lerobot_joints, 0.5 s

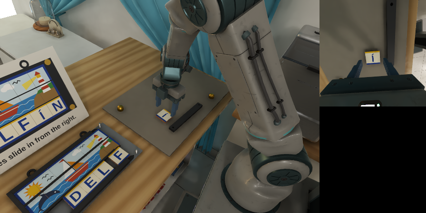R joints -22 31 -53 129 42 38 40, 407 -148 56, 0 0 -100, -98 22 0, 62. Torso joints 473. Camera 189 395 626, 29 -66 -70, -87 -48 9
{"j1.pos": -21.9, "j2.pos": 31.4, "j3.pos": -53.4, "j4.pos": 129.5, "j5.pos": 42.3, "j6.pos": 38.4, "j7.pos": 40.0, "grip.pos": 56, "t1.pos": 472.7}

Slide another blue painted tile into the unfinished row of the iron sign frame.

{"j1.pos": -18.8, "j2.pos": 33.6, "j3.pos": -49.5, "j4.pos": 130.0, "j5.pos": 45.9, "j6.pos": 35.7, "j7.pos": 36.9, "grip.pos": 56, "t1.pos": 472.7}
